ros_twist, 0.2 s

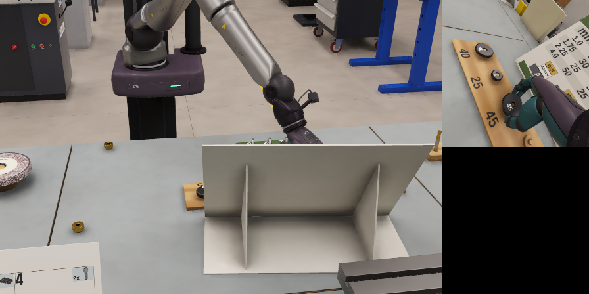R 592 413 33, 0 0 -100, 80 60 0, 52, tips 15 14 124, 24 81 125, 6 81 125, -9 41 57, -21 40 52. Base. Camera 1657 86 699, -88 8 -47, 9 100 0

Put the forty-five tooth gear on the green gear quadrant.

twist: {linear: {x: -0.026, y: -0.013, z: 0.114}, angular: {x: 0.22, y: -0.34, z: -0.06}}
gripper: {position: 0.038}
thumb: {thumb_x: 0.000, thumb_y: 0.000, thumb_z: 0.000}
index: {index_x: 0.000, index_y: 0.000, index_z: 0.000}
middle: {middle_x: 0.000, middle_y: 0.000, middle_z: 0.000}
ring: {ring_x: 0.000, ring_y: 0.000, ring_z: 0.000}
little: {little_x: -0.001, little_y: 0.005, little_z: -0.004}
cmd_vel: {linear: {x: 0.000, y: 0.000}, angular: {z: 0.00}}
